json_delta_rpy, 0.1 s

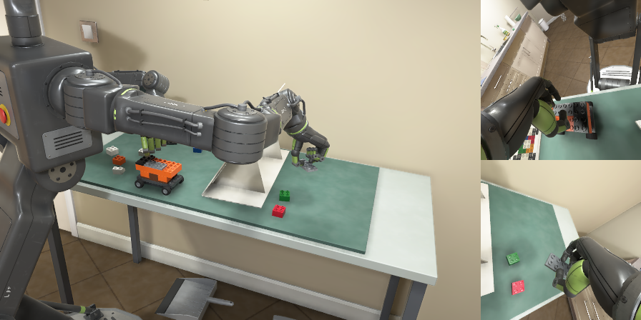R 532 -429 175, 0 -2 -100, 95 -30 1, 7, tips 18 31 106, 18 63 108, 7 44 65, -10 42 57, -22 41 52. L 319 0 125, 0 0 -100, 69 72 0, 12, tips 18 -28 107, 18 -66 108, 7 -44 74, -10 -41 63, -21 -39 59. Base. Camera -330 -966 693, 66 60 -45, 69 -73 4

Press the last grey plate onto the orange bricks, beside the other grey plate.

{"right": {"position": {"x": 0.4, "y": 0.1, "z": 18.9}, "grip": 0.00}, "left": {"position": {"x": -1.2, "y": 2.8, "z": -0.4}, "rotation": {"roll": 0.1, "pitch": 0.0, "yaw": 4.0}, "grip": 0.13, "ring": {"ring_x": 0.0, "ring_y": 0.0, "ring_z": 1.4}}}
